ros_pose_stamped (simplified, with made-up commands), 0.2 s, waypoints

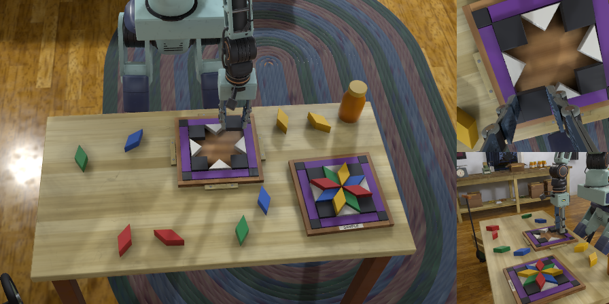R 352 156 71, 0 0 -100, -2 -100 0, 44. Base. Camera 1348 -12 1334, -57 9 -81, 10 99 4
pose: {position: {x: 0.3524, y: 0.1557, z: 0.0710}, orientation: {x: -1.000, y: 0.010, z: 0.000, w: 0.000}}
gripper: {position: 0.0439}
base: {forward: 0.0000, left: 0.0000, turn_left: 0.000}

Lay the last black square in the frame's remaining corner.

pose: {position: {x: 0.3541, y: 0.1615, z: 0.0629}, orientation: {x: -1.000, y: -0.001, z: 0.001, w: 0.004}}
gripper: {position: 0.0382}
base: {forward: -0.0002, left: 0.0001, turn_left: 0.000}
